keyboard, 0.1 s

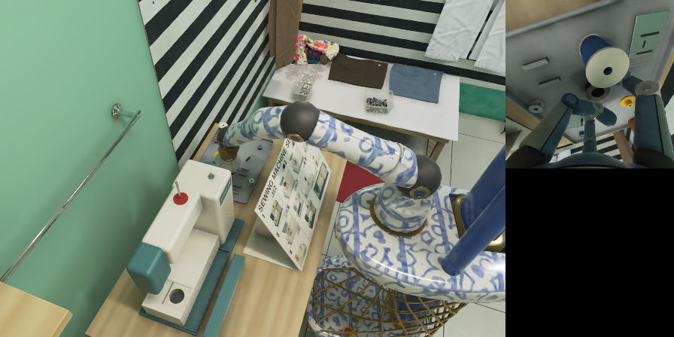R -99 1081 868, -9 97 21, -42 -23 88, 53, tips 0 28 103, 32 19 146, -33 19 146. Base. Camera 1102, 0 77 64, 100 1 0

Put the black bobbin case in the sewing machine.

> x5
